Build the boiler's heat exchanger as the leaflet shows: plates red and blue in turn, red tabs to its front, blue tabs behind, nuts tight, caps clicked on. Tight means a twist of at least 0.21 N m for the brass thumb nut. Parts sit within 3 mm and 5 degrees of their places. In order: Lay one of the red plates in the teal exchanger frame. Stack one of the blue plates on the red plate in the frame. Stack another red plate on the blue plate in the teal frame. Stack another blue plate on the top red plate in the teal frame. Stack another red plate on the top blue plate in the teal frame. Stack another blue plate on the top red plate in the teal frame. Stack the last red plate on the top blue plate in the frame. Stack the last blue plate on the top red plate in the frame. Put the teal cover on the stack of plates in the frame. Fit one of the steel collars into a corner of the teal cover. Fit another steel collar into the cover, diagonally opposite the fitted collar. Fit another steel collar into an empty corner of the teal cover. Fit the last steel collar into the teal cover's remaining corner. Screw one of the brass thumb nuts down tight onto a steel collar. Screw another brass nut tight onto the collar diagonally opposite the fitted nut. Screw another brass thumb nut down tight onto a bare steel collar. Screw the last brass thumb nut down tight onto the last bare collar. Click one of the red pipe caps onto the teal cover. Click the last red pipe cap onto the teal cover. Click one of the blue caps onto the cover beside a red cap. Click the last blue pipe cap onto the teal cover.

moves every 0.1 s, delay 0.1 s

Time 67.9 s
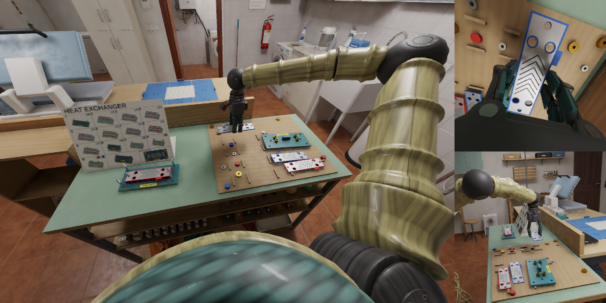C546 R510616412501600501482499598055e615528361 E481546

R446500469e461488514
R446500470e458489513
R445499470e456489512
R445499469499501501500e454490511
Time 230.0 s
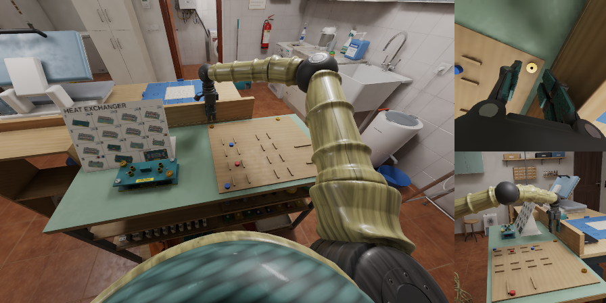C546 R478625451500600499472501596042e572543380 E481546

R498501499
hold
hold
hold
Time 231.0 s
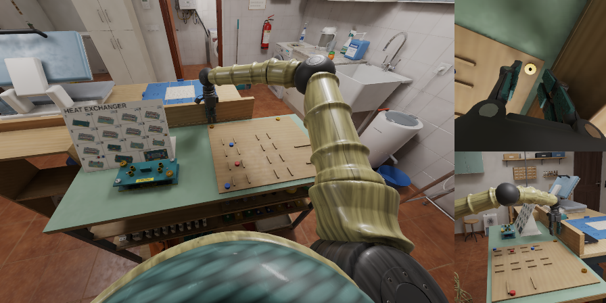C545 R477630452500600500472500596038e572544381 E481546

R500529500e499514503
R500524499
R500515500
R499506500
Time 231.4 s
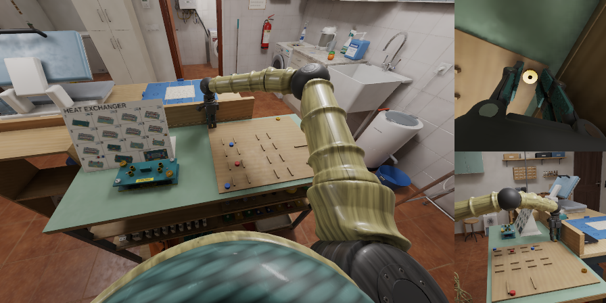C546 R477640452500600500472500596035e571550382 E481546

R500502499
hold
R500499500500500500481
hold
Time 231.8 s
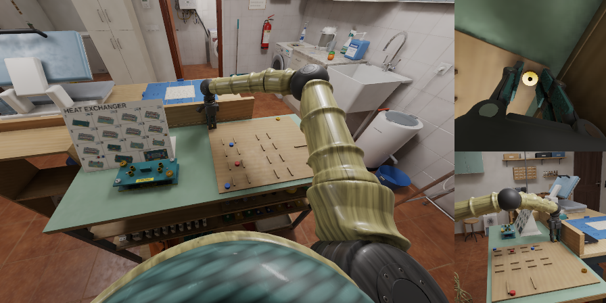C546 R478642452500600500472500596035e571550383 E481546

hold
R500500499
hold
hold
hold
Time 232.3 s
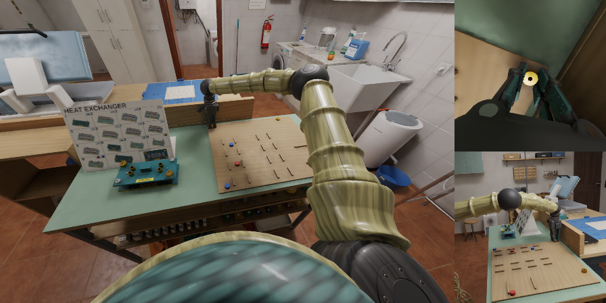C546 R477641452500600500472500596023e571550383 E481546

hold
R500491500
R500480499
R499464498e504484496
R496453494500497500500e504480495
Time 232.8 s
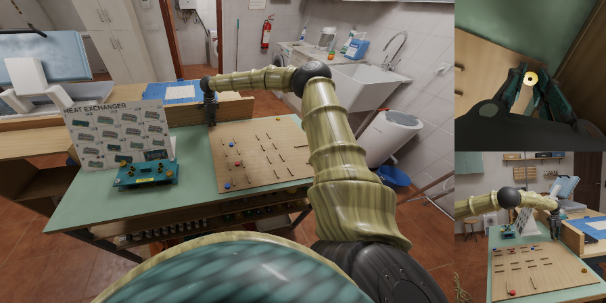C546 R478636451500600500472500596023e571548382 E481546

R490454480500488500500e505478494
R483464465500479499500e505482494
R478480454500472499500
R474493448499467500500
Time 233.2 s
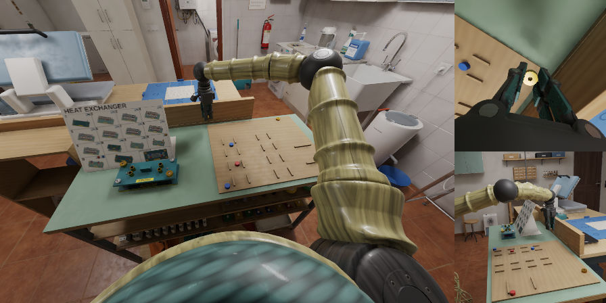C546 R472618441500600501451499587023e574540380 E481546

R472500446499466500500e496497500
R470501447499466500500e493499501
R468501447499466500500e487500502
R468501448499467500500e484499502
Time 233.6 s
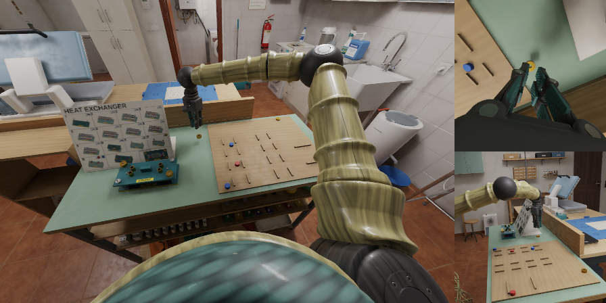C546 R460618418500600501414500551016e572537379 E481546

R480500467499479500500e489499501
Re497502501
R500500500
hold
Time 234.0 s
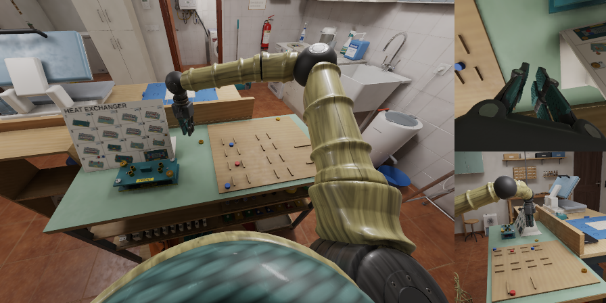C545 R453618406500600500404500528016e568536380 E481546

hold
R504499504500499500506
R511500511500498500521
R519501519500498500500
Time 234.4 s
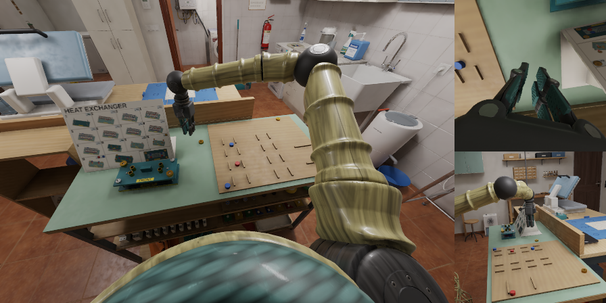C545 R454618408500600500404500527026e569537380 E481546

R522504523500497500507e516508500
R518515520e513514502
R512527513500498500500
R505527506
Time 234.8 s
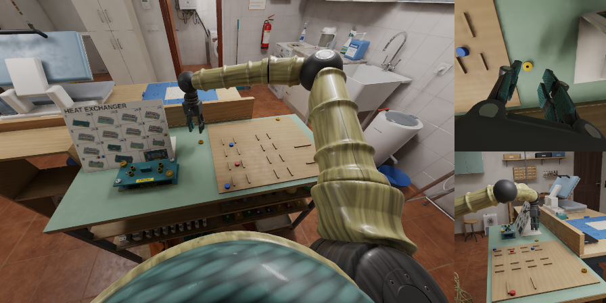C545 R462623416500600500403500524043e574540380 E481546

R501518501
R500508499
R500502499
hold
